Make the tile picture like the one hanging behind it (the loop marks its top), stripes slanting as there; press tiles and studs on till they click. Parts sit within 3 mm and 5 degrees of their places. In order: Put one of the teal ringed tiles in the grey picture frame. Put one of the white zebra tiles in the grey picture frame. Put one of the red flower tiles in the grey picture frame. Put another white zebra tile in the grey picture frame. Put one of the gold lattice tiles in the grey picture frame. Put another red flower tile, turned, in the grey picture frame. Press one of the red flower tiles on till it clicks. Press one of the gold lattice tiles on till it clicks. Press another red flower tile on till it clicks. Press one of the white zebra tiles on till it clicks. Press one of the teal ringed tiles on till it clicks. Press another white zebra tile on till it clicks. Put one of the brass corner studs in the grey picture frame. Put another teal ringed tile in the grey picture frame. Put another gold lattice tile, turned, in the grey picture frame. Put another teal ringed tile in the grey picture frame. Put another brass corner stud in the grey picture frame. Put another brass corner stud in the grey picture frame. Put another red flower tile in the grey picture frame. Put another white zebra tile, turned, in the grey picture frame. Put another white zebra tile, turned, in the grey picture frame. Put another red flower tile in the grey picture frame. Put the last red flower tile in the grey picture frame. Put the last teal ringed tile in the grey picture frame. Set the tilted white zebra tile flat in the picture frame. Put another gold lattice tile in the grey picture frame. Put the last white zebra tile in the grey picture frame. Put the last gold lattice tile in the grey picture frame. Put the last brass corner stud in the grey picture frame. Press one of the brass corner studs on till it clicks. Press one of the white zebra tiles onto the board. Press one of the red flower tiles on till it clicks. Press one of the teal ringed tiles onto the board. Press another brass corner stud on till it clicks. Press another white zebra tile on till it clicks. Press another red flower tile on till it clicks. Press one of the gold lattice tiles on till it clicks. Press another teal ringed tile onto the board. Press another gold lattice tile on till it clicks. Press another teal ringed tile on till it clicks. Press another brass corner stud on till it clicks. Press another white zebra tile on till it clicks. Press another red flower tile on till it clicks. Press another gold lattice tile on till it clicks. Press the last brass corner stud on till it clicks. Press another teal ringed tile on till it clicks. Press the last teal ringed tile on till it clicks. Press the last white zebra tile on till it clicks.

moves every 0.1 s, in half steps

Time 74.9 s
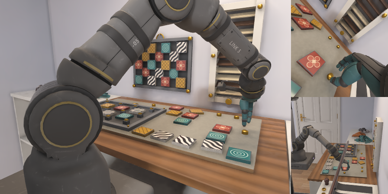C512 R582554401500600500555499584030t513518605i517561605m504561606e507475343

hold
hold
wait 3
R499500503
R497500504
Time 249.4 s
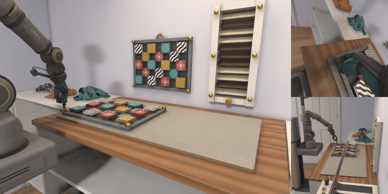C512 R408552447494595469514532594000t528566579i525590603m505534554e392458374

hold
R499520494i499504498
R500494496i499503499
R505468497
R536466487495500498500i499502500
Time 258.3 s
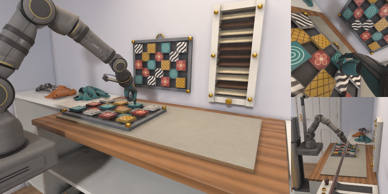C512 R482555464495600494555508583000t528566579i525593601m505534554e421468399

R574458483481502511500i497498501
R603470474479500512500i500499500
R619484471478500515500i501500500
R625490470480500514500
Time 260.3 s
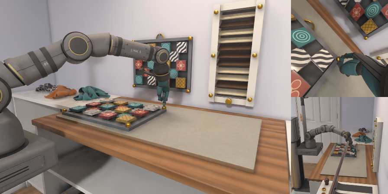C512 R517552454484596476553529580000t528566579i524592602m505534554e445494406

hold
hold
R496538495
R496532497
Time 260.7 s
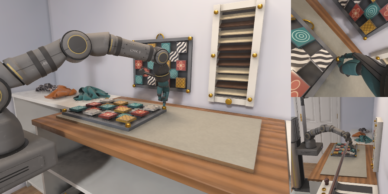C512 R517553454485596477553527580000t528566579i525591602m505534554e445493406

R498502501
R500470504i499502499
R487466500493500503500i499503499
R466472494503500496500i499503499
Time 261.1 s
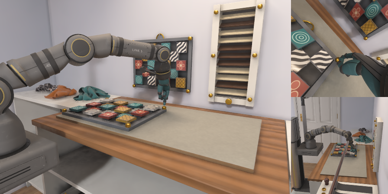C512 R517550455482595474552531579000t528566579i524593602m505534554e446496406

R448486487513500490500i500501500e434394482
R432506481522500485500i500499500
R418516477528500480500
R422528475526502481500
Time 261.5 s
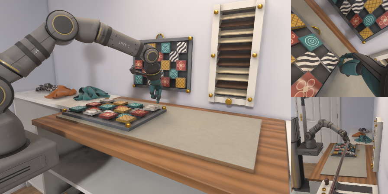C512 R508550453490598485554518582000t528566579i524592602m505534554e436479402

R440544480520502486500
R465554488
R486556493504500498500
R496544497
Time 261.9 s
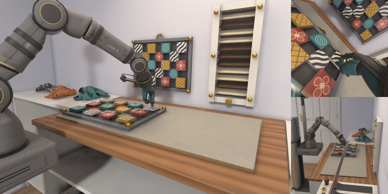C512 R502555451496600493555508583000t528566579i524593601m505534554e431472397

R497538499i500499501
R498516501i500498501
R500480504i500498501
R486462484i500498501
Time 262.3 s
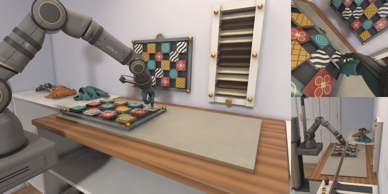C512 R502556451496600494555507583000t528566579i524594601m505534554e431472396

R462462447i501498501
R436472406
R421490380
R429510392
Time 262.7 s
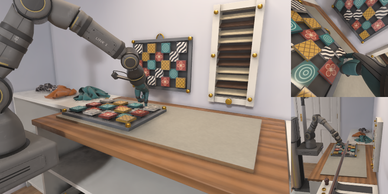C512 R494551438495600492555509583000t528566579i525592602m505534554e424466390

R449528425
R472542460
R491548485
R497542495
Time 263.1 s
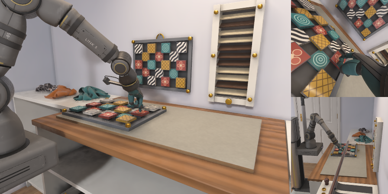C512 R489555431495600493555509583000t528566579i525594601m505534554e420463385

Ri499499501
R500512500i498498501
R501480502
R488462484i498496502
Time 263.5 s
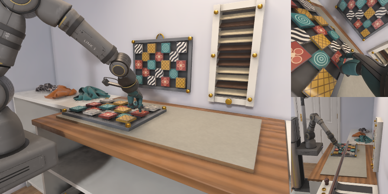C512 R489555431495600494555508583000t528566579i524594601m505534554e420463385

R463464445i498496502
R438474405i499498501
R422492382i501500500
R430508394i501501499
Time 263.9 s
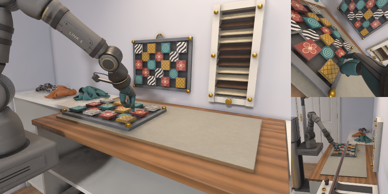C512 R481551419495600492555510583000t528566579i524591603m505534554e411459379

R450526426
R473540462
R491546485
R498540496
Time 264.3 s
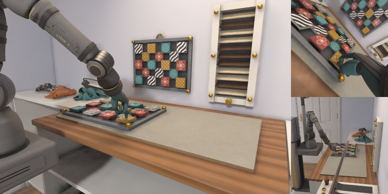C512 R476555412495600493555509583000t528566579i525593601m505534554e407458377

hold
R501510502
R502478504
R506460490485500509500
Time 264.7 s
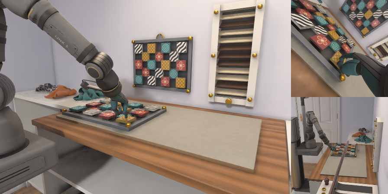C512 R476555412495600494555508583000t528566579i524593601m505534554e407458376

R514454465475500516500i499498501
R521460437465500523500i500499501
R526472419457500527500
R524482425461502525500
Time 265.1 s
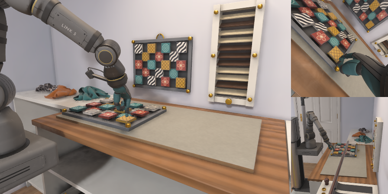C512 R478549403485596478552527581000t528566579i524592602m505534554e407458376

R517488446471502518500
hold
R506498489493500503500i500501500
hold
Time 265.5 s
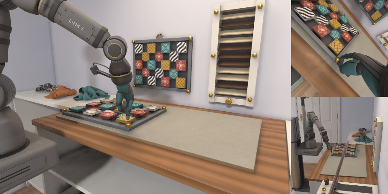C512 R480548398479593469551538577000t528566579i524592602m505534554e410459377

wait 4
R499500503
R500500504
hold
hold
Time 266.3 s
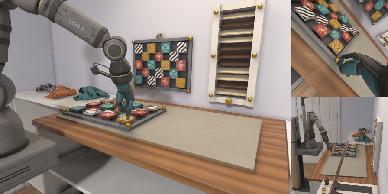C512 R480548398479593469551537577000t528566579i524593602m505534554e410459377

hold
hold
R500516500
R499530498
R498542496
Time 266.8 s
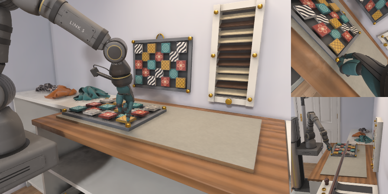C512 R480550398479593469551537577000t528566579i524593602m505534554e411459378

R497544495
R497534495i500501499
hold
hold
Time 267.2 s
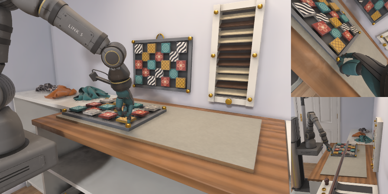C512 R480553398481594472552534578000t528566579i525596600m505534554e412459378

Ri498496502
Ri498496502
Ri498495502
R496516497i498494502
R498490501
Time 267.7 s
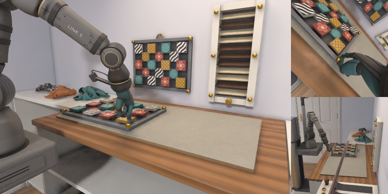C512 R480553398482595473552533579000t528566579i525596600m505534554e412459377

R501464502i498495502
R501458502
Ri499494502
Ri500499501
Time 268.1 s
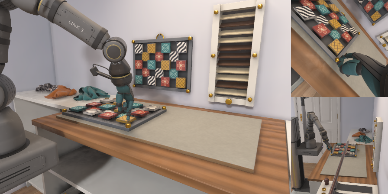C512 R480548398480593470551536578000t528566579i523591602m505534554e410459377

Ri501501500
hold
hold
R500518500i500501500
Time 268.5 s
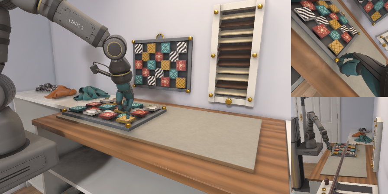C512 R480547398479593469551537577000t528566579i524591602m505534554e410459377

R500536500
R498548496
R497548495
R497534495
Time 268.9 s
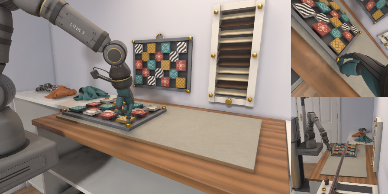C512 R480551398480593470552536578000t528566579i524592602m505534554e412459378

hold
hold
Ri499500500
hold
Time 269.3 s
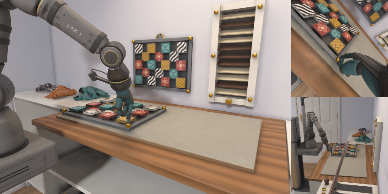C512 R480552398482595473552532579000t528566579i525592602m505534554e411459377

hold
R498496501
R502470504490500507500i498501500
R501462502502500499500
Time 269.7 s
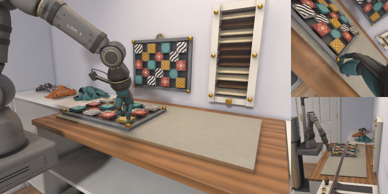C512 R479552398481594472552534579000t528566579i524592602m505534554e411459377

R500462500518500487500
R496474497532500478500i501500500
R497486495536500474500
R500494496530500479500
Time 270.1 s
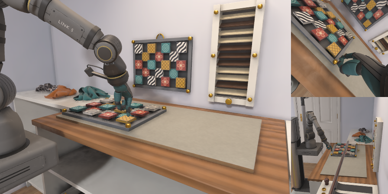C512 R479547398488598483554520582000t528566579i524592602m505534554e406458375

hold
hold
hold
hold
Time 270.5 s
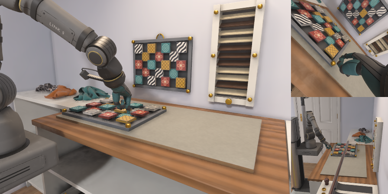C512 R480547398494599491555511583000t528566579i524592602m505534554e404458374

hold
hold
Rt500494507i499499500m500499503
Rt497477520i497499501m500499518
Rt492447527i495498502m499522544
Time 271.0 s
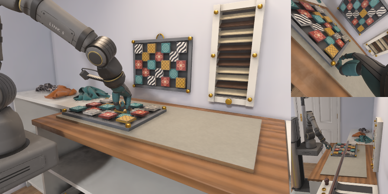C512 R480547398494599491555510583000t527555591i523592602m505531564e404458374

Rt489436519i495497502m499550547
Rt487443506m499550532
Ri498498501m500537510
Rm500519500
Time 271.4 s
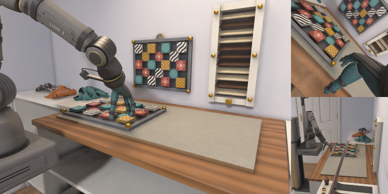C512 R480547398494599491555511583080t514493604i518589604m504582606e404458374

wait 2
Rt500499500m500502500
hold
R490492511
R472482531501500497500
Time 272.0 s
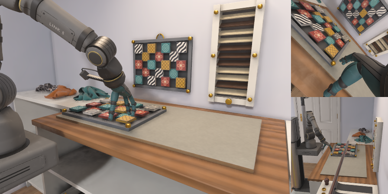C512 R479547398494599491555511583081t513489603i518589604m504590605e403458374

R449466557503500496500
R427452581505500496500
R409442598505500497500
R400436607507500497500
